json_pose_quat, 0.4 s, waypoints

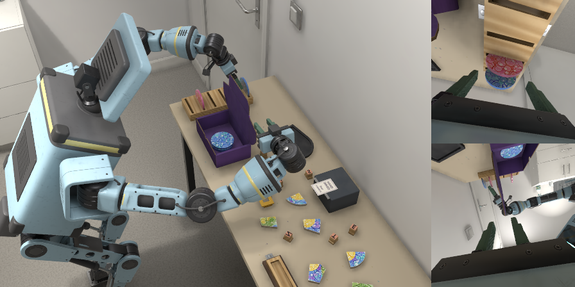R 664 -204 257, -2 98 -19, -100 -3 -3, 35. L 730 232 106, 40 -1 -92, -2 100 -2, 104. Base. Camera 138 -1341 1455, 21 67 -72, 94 -34 -4
{"right": {"position": [0.664, -0.204, 0.257], "rotation": [0.452, -0.559, 0.531, 0.449], "gripper": 0.035}, "left": {"position": [0.730, 0.232, 0.106], "rotation": [0.206, -0.012, 0.978, -0.006], "gripper": 0.104}, "base": [0.000, 0.000, 0.000]}

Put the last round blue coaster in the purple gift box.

{"right": {"position": [0.664, -0.205, 0.257], "rotation": [0.457, -0.556, 0.530, 0.448]}, "left": {"position": [0.752, 0.229, 0.101], "rotation": [0.214, -0.012, 0.977, -0.005]}}
